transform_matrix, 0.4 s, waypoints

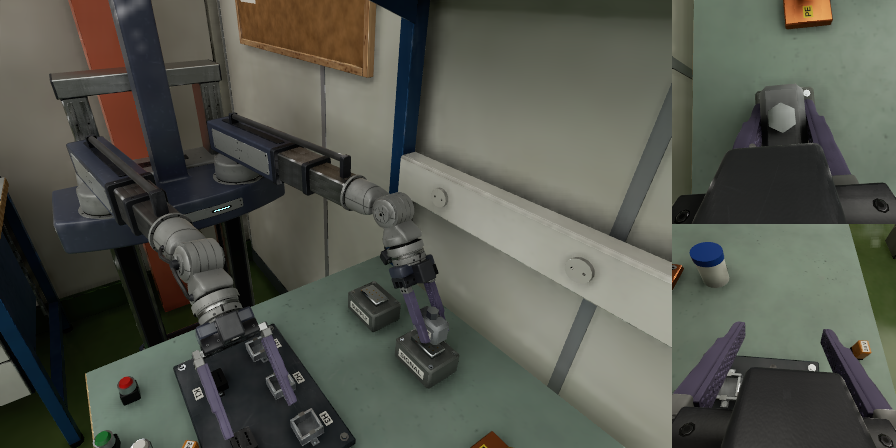R 775 -82 159, 83 0 -56, 0 -100 0, 80. L 758 270 98, 58 0 -81, 0 -100 0, 37. Camera 1113 -172 653, -72 46 -51, 54 84 -1
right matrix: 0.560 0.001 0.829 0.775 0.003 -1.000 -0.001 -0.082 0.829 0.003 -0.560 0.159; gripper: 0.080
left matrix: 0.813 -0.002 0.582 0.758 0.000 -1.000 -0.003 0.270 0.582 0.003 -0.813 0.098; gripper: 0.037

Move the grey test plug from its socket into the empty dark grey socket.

right matrix: 0.558 0.001 0.830 0.775 0.004 -1.000 -0.001 -0.081 0.830 0.004 -0.558 0.150
left matrix: 0.813 -0.002 0.583 0.758 0.000 -1.000 -0.003 0.270 0.583 0.003 -0.813 0.090; gripper: 0.028
